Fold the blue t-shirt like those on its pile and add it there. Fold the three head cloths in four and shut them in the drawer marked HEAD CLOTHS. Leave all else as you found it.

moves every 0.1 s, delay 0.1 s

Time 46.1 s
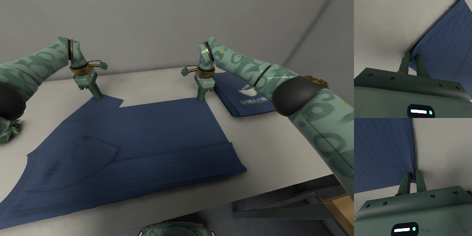C550 R527598363500600500479500598015e567545303 L398598367500600500521500402016e401542295 E500550

R500503500 L499502500500500500497
R500503500500500500497 L499503501
L500503501500500500497
R500503500500500500497
L500503500500500500497
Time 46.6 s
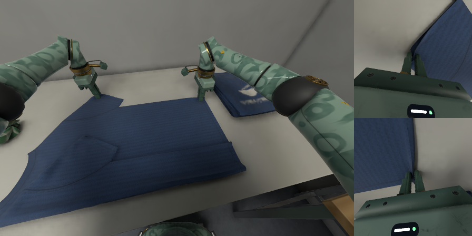C550 R527598363500600500480500598006e567545303 L398598367500600500521500402010e401542295 E500550

hold
R500504500
L500502500
R500503500
L500503500500500500497
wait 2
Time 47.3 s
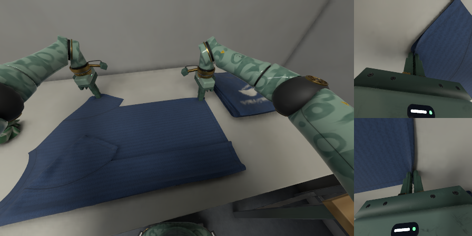C550 R527598363500600500480500598006e567545303 L398598367500600500521500402004e400542295 E500550

hold
R500501499501500500497 L500497499
R501498499 L500489498501500500500
R501494497502499500500 L501479495502500501500
R501490496503499501500 L501472492503500501500
R501488495504500501500 L501470490503500500500
R501489495503500501500 L502471489503500500500
